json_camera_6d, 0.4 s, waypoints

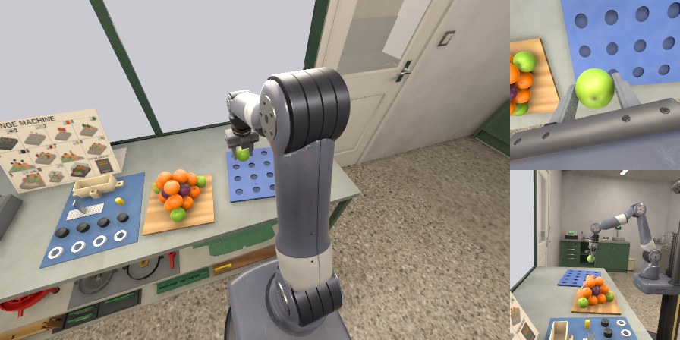R -47 -61 729, -3 60 80, 94 -26 23, 53. Base. Camera 703, 0 -66 -75
{"arm": {"position": [-0.047, -0.061, 0.729], "rotation": [-0.346, -0.759, 0.552, 0.938, -0.263, 0.226], "gripper": 0.053}, "base": [0.000, 0.000, 0.000]}

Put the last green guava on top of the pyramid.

{"arm": {"position": [-0.194, -0.047, 0.683], "rotation": [-0.454, -0.726, 0.516, 0.890, -0.338, 0.307], "gripper": 0.049}, "base": [0.000, 0.000, 0.000]}
